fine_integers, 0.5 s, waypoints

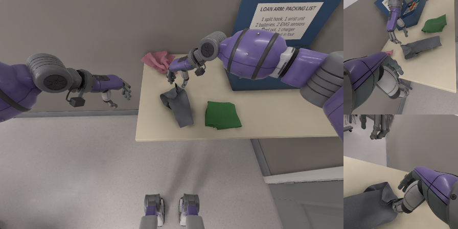R 567 -25 858, 0 0 -100, 47 88 0, 40, tips 15 19 125, 21 74 126, 4 74 125, -12 74 122. L 451 195 883, 0 -1 -100, -71 70 0, 41, tips 15 -19 124, 21 -75 126, 4 -75 125, -12 -75 122. Base. Head 0 60. Camera 155 0 1290, 50 0 -87, 0 -100 0
56651,-2545,85808,7565,30460,10,4046,1488,1893,12464,2129,7444,12573,397,7433,12513,-1235,7428,12201,45090,19550,88265,12068,-28989,75,4078,1519,-1877,12443,2122,-7460,12576,388,-7452,12543,-1245,-7463,12151,0,0,0,-11,10488

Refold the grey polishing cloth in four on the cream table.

48020,-8183,86223,16233,26855,-1,4062,1506,1901,12466,2131,7399,12548,402,7489,12490,-1233,7446,12204,45083,19545,88270,12071,-28991,70,4073,1517,-1849,12446,2103,-7479,12529,377,-7481,12516,-1243,-7468,12147,-5,-3,0,-13,10487
